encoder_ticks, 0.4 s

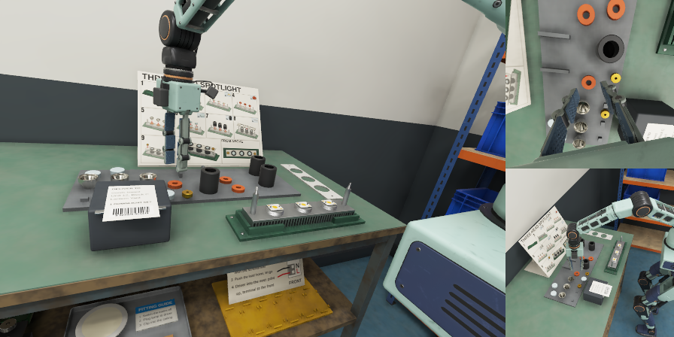R joints -39 56 -20 68 18 60 88, 581 294 83, 0 -2 -100, -94 -34 1, 48. Torso joints 363. Base. Camera -16 397 291, 83 -45 -33, -42 -90 15
1603,2684,1823,2818,2252,2730,3052,48,363,0,0,2048

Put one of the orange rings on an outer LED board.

1609,2700,1832,2825,2260,2701,3042,48,363,0,0,2048
